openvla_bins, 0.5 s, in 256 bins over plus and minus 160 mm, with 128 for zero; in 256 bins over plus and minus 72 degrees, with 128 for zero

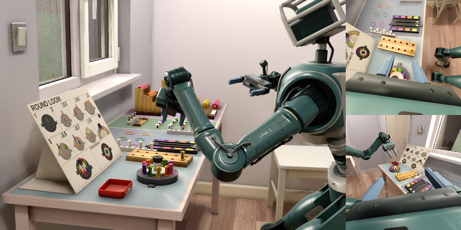R 280 -112 1850, -76 19 -63, -64 -44 64, 110. L 2 13 1511, -5 58 81, 95 29 -15, 47. Base. Camera 1259, 2 -98 -21

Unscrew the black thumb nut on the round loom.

128 128 128 128 128 128 255 116 152 129 95 137 134 110 128 128 128
